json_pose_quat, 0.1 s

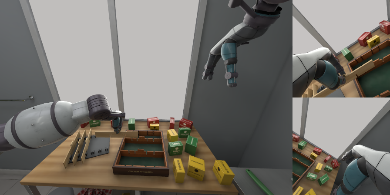R 609 -252 1387, 0 0 -100, 100 0 0, 119, tips 21 -14 152, 30 130 154, 6 130 155. L 714 196 1058, 7 1 -100, -100 -2 -7, 0, tips 22 -48 153, 30 -67 154, 6 -67 154. Base. Head 2 20. Camera 225 4 1443, 94 4 -34, 4 -100 0
{"right": {"position": [0.609, -0.252, 1.387], "rotation": [0.000, 0.707, 0.707, -0.002], "gripper": 0.119, "thumb": [0.021, -0.014, 0.152], "index": [0.030, 0.130, 0.154], "middle": [0.006, 0.130, 0.155]}, "left": {"position": [0.714, 0.196, 1.058], "rotation": [0.029, -0.713, 0.700, -0.022], "gripper": 0.000, "thumb": [0.022, -0.048, 0.153], "index": [0.030, -0.067, 0.154], "middle": [0.006, -0.067, 0.154]}, "base": [0.000, 0.000, 0.000], "head": [0.038, 0.344]}

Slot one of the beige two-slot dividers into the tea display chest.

{"right": {"position": [0.610, -0.253, 1.386], "rotation": [-0.001, 0.707, 0.707, -0.001]}, "left": {"position": [0.711, 0.154, 1.057], "rotation": [0.037, -0.806, 0.590, -0.017], "thumb": [0.023, -0.060, 0.149], "index": [0.029, -0.059, 0.152], "middle": [0.006, -0.063, 0.152]}}
